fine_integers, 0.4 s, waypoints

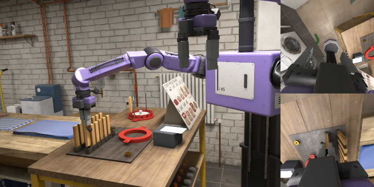R 664 -388 158, 0 0 -100, 60 -80 0, 11. L 537 210 436, 0 0 -100, 0 -100 0, 94. Base. Camera 1017 713 494, -50 -84 -19, -85 52 -6
66402,-38844,15772,29805,9870,49,1091,53713,21039,43589,-31413,-10,9,9400,0,0,0

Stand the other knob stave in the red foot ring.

65218,-40221,29242,29804,9873,10,0,53649,21042,43619,-31414,-18,-6,9400,-3,1,-1
